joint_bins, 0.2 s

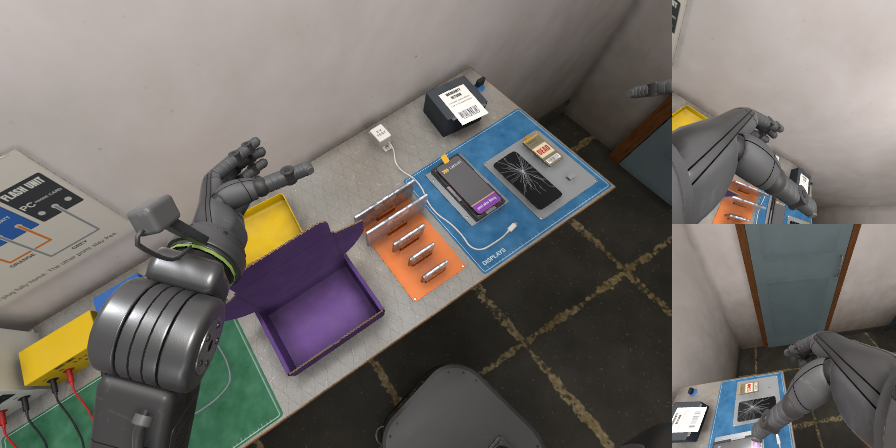R joints 19 145 -10 141 -84 81 2, 321 -432 455, 57 -28 -77, -60 -78 -17, 81, tips 13 -10 103, 18 89 104, 3 90 105, -11 90 102, -24 88 86. L joints 72 31 -48 105 66 -58 117, 565 -28 507, 3 -98 -17, -92 -10 39, 81, tips 13 10 103, 18 -89 104, 3 -89 105, -11 -90 102, -24 -88 86. Torso joints 830. Base. Camera 341 44 808, 37 -20 -91, -67 -73 -11

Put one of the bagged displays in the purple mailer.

128 126 127 128 130 127 130 255 128 128 128 128 128 128 128 128 128 128 128 128 128 128 128 128 128 128 128 128 128 128 255 128 128 128 128 128 128 128 128 128 128 128 128 128 128 128 128 128 128 128
